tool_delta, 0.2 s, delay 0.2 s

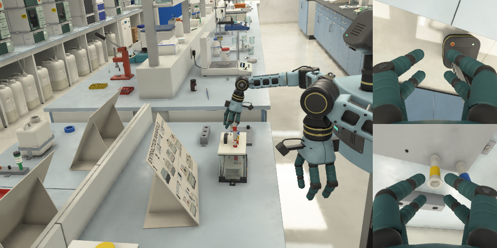R 163 717 1645, -31 95 -4, 11 0 -99, 26, tips 18 -21 131, 19 21 131, -19 21 131, -19 -21 131. L 260 480 705, 0 100 0, -11 0 99, 30, tips 19 23 131, 19 -23 131, -19 -23 131, -19 23 131. Base. Camera 798, -3 39 92, 100 7 0

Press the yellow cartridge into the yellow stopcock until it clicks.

R500500500500500500490t500506500i500496500m500496500r500504500 L500500500500500500501t500500500i500500500m500500500r500500500 B500500500
